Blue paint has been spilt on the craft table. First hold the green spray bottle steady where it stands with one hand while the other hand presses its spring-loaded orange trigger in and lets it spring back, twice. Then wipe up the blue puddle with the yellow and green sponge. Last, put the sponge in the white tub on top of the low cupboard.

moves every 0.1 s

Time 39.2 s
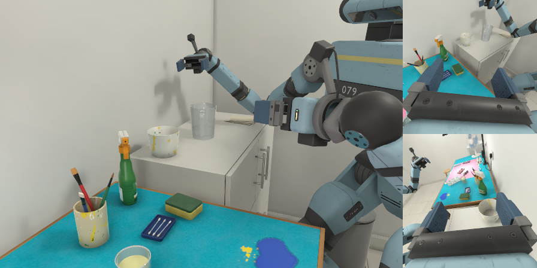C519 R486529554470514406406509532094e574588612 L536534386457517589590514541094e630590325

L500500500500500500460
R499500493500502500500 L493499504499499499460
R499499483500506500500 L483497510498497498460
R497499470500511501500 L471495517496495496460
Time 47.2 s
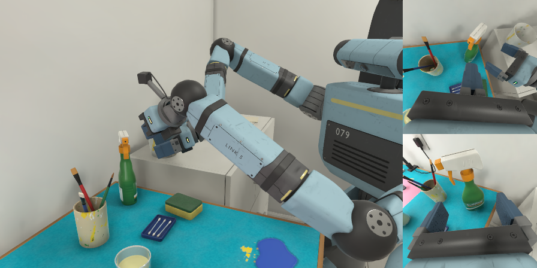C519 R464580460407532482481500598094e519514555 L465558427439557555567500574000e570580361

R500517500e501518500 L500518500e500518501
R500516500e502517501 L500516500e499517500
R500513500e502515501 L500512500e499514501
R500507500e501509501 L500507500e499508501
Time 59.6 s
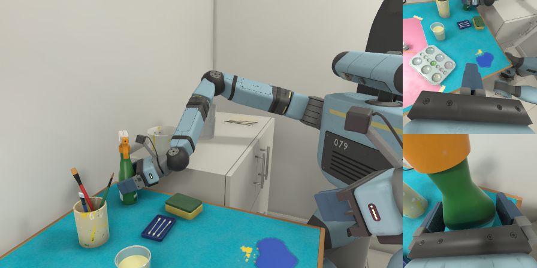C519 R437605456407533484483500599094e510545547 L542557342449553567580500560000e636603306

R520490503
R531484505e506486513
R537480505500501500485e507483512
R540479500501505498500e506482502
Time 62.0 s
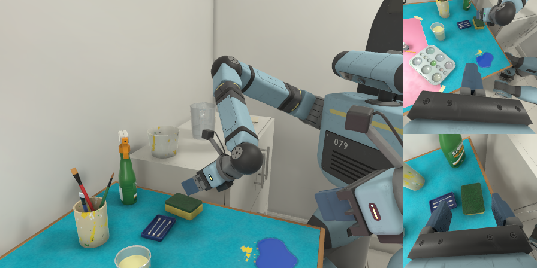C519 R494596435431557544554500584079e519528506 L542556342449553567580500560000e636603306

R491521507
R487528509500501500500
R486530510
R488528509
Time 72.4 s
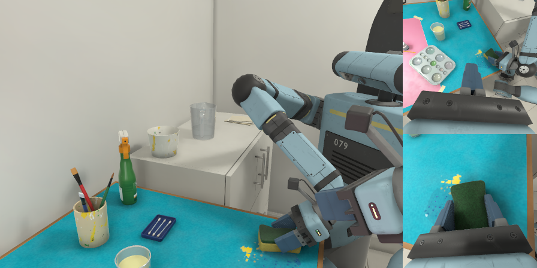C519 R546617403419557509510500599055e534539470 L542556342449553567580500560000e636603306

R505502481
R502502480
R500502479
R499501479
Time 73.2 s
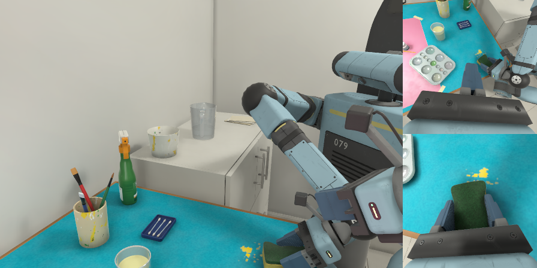C519 R544618386419558509510499599055e541544461 L542556342449553567580500560000e636603306

R486502487
R482502493
R482502506
R483502519
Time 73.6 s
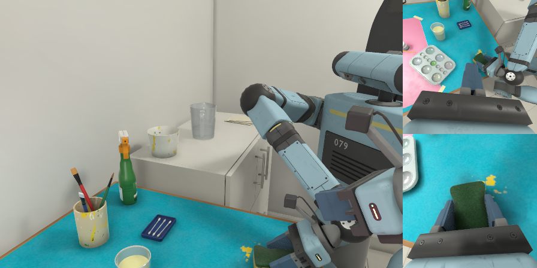C519 R538618386419558508510500599054e539545462 L542556342449553567580500560000e636603306

R488501526e487489518
R494501529
R500501530
R504502530
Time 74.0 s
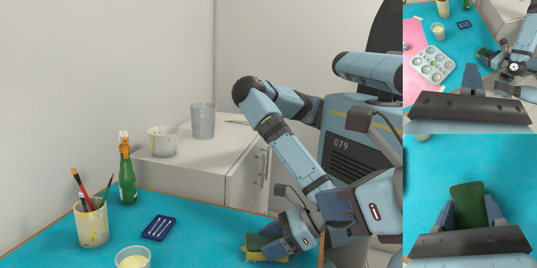C519 R536617398419558508510500600054e534540470 L542556342449553567580500560000e636603306

R509502528
R514501524
R519501512
R522502498
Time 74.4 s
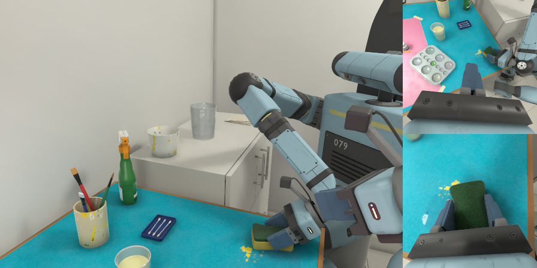C519 R542617405418557508510500600054e532538473 L542556342449553567580500560000e636603306

R518502485
R511502476
R504502471
R500501470
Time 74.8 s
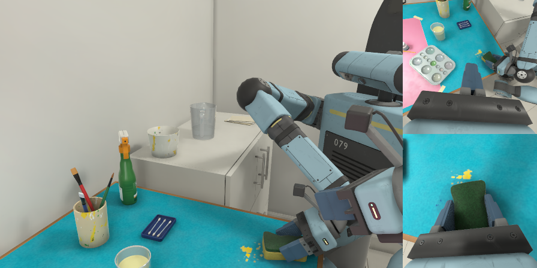C519 R546617395419557509510499599054e537541466 L542556342449553567580500560000e636603306

R495501471
R490502472
R484502478
R479501486
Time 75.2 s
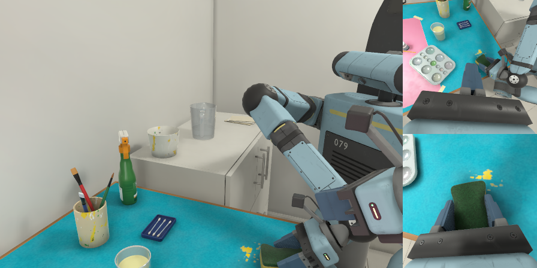C519 R541617385419558509510499599054e541544461 L542556342449553567580500560000e636603306

R479502502
R482502517
R488501526e487489518
R494501529
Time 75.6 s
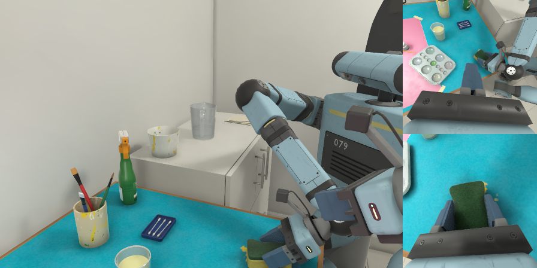C519 R535617392419558508510500600054e536542466 L542556342449553567580500560000e636603306

R500502530
R504502530
R510501529
R514501524
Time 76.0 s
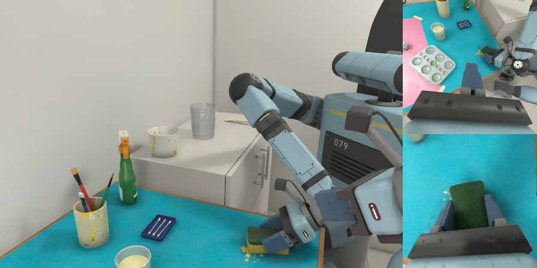C519 R538617404419557508510500600054e532538473 L542556342449553567580500560000e636603306

R517502509
R517502493
R512502483
R506502481
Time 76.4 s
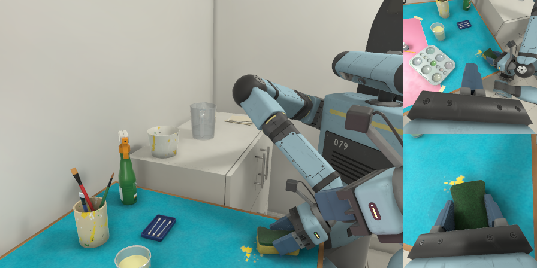C519 R544618401419557508510500599054e534539470 L542556342449553567580500560000e636603306

R502502487
R501501495
hold
hold
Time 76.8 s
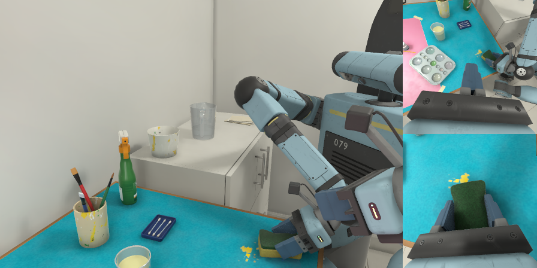C519 R544617399419557509510500599054e536540468 L542556342449553567580500560000e636603306

R496491504
R492479511
R487468518
R483461524500500499500
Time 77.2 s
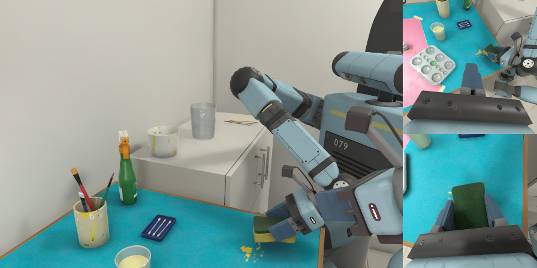C519 R540607405419558508510500600054e533534474 L542556342449553567580500560000e636603306

R479462529500500497500e485471543
R476466533499501495500e484475548
R474471536499501494500e483481553
R473475538500501493500e483486556
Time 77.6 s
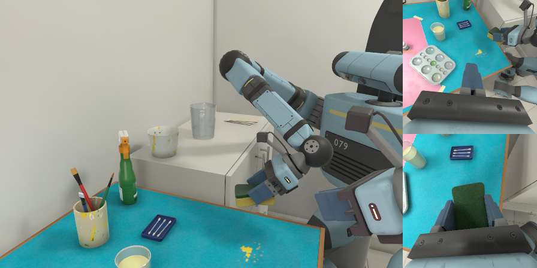C519 R529592420424564508510500599054e526523496 L542556342449553567580500560000e636603306

R473477539500501492500e485490558
R473477539499500492500e488492559
R473477539499500492500
R473477539499501492500
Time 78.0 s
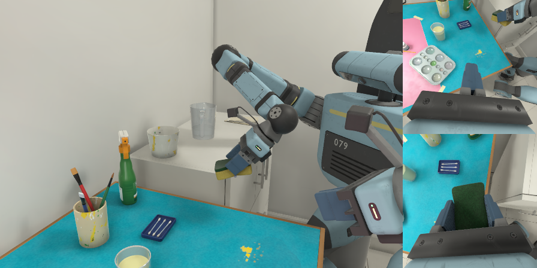C519 R517582437433574507510500599054e520520522 L542556342449553567580500560000e636603306

R473478539499501492500
R473478539500501493500
R473478539500501493500e504501552
R473478539499501492500e506503551
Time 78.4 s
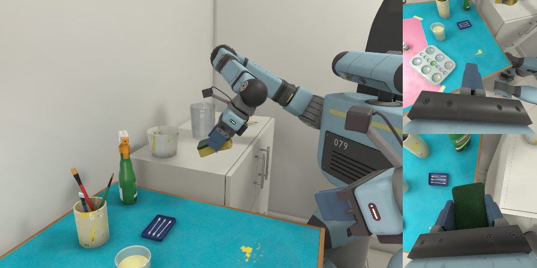C519 R505572455442581507512500599054e519520547 L542556342449553567580500560000e636603306

R472480541499500491500e507507549
R471483541499500491500
R471486542499501491500
R471489542499501491500
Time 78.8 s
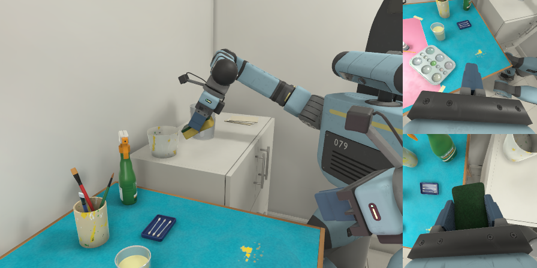C519 R492565474454589505512500599054e522525568 L542556342449553567580500560000e636603306

R471493543499501491500
R471497543499501490500e509513532
R471500543499500490500e509513528
R471502543499500490500e508515525
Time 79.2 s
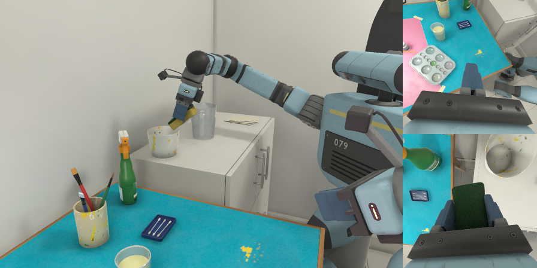C519 R479564493469595504512500599054e526532583 L542556342449553567580500560000e636603306

R471505544499501490500e506516521
R471506543499501490500e506514518
R471506543499500490500e505511514
R472506541499500490500
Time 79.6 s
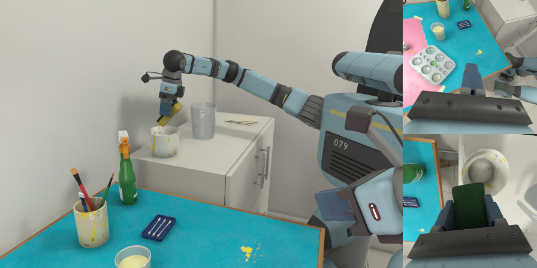C519 R466566512485599502513500599054e529538592 L542556342449553567580500560000e636603306

R478505533499501492500
R485504522500500495500
R493501511500500498500
hold
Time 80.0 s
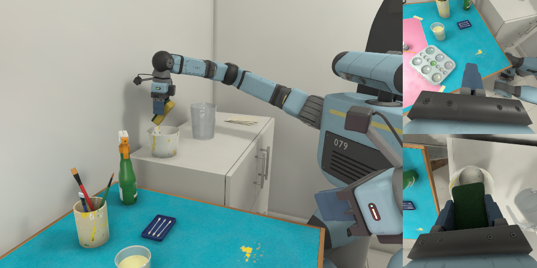C519 R460568521492600501513500599054e529541594 L542556342449553567580500560000e636603306

hold
hold
hold
hold
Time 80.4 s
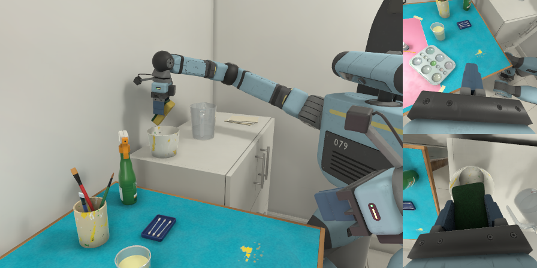C519 R460568521491600501513500599054e529541594 L542556342449553567580500560000e636603306

hold
hold
R501509501
R502520502
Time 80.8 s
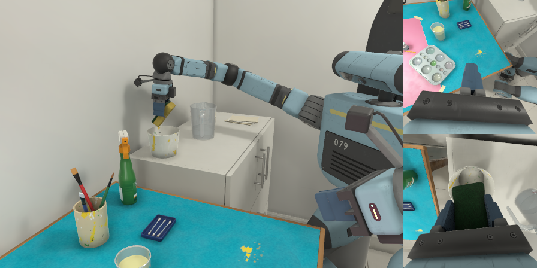C519 R461570521491600501513500599054e529542594 L542556342449553567580500560000e636603306

R501528502
R501532501
R501532501
R500530500e500507503
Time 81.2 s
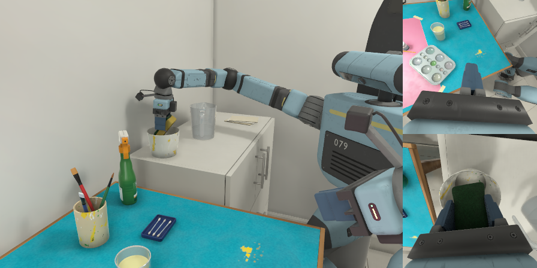C519 R461584521491600501513500599054e529547597 L542556342449553567580500560000e636603306

R500526500
R501522500
R500519500
R500516500500500500516
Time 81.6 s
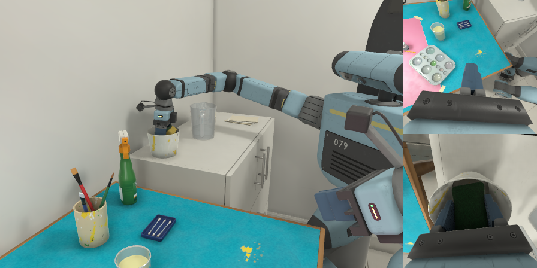C519 R461594521491600501513500599054e529550597 L542556342449553567580500560000e636603306

R500509500
hold
hold
hold
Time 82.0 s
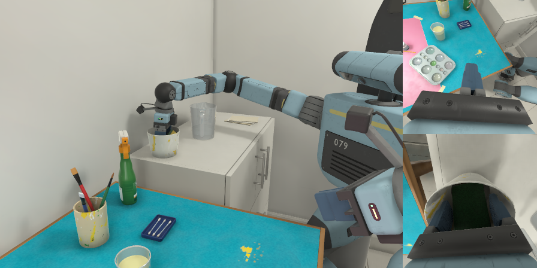C519 R461595521491600501513500599070e529551598 L542556342449553567580500560000e636603306

hold
R500491500
R500481500
R500475500
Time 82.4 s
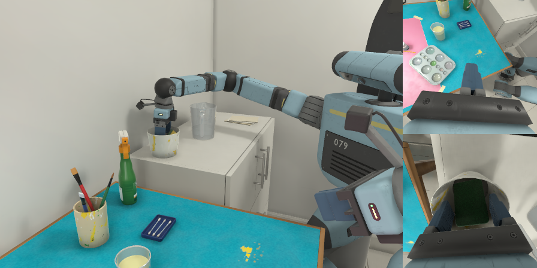C519 R461590521491600501513500599070e529549597 L542556342449553567580500560000e636603306

R500473500
R501472500500500501500
R504472499501500503500e504488500
R509471498502500507500e507486503
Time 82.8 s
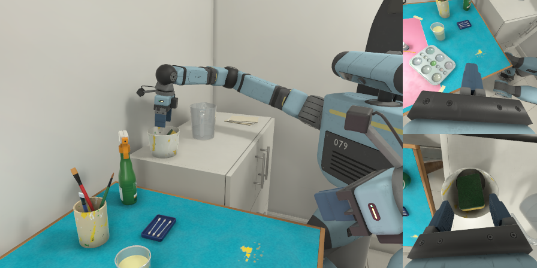C519 R462577521488599502513500599070e530545597 L542557342449553567580500560000e636603306

R514471498502500512500
R516474498502500514500
R515477498502500514500
R512481498501500511500
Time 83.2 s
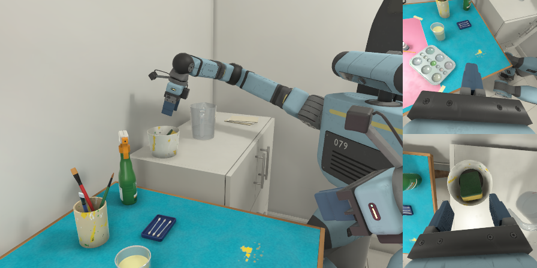C519 R469566520467594505513500599070e535542601 L542556342449553567580500560000e636603306

R508487499501500507500
R504495500501500503500
hold
hold
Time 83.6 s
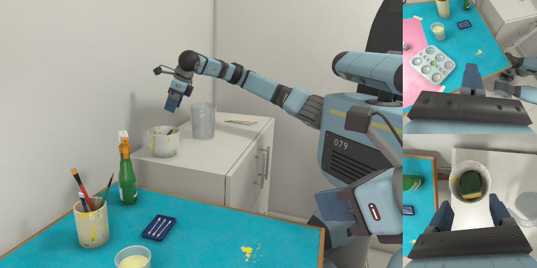C519 R470564520463593506514499599070e536542602 L542556342449553567580500560000e636603306

hold
hold
hold
hold
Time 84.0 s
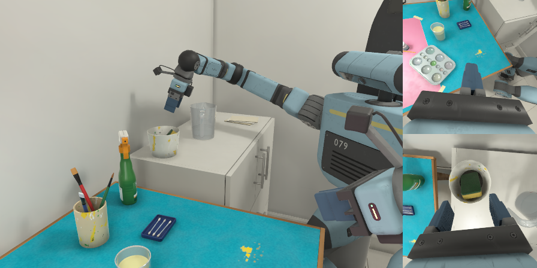C519 R470564520463593506513499599070e536542602 L542556342449553567580500560000e636603306

hold
hold
hold
hold
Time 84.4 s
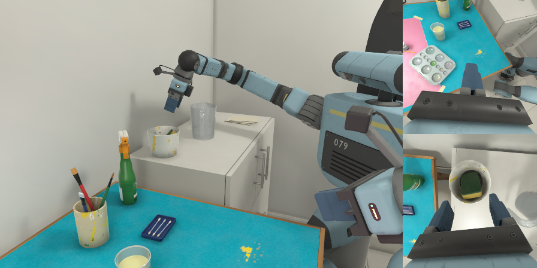C519 R470564520463593506513499599070e536542602 L542556342449553567580500560000e636603306

hold
hold
hold
hold
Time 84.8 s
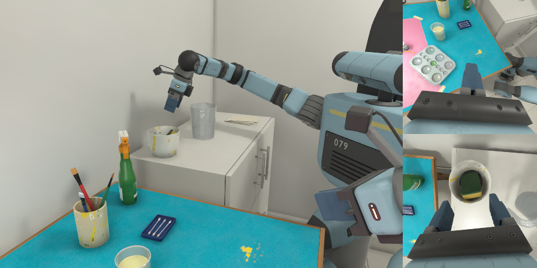C519 R470564520463593506513499599070e536542602 L542556342449553567580500560000e636603306

done
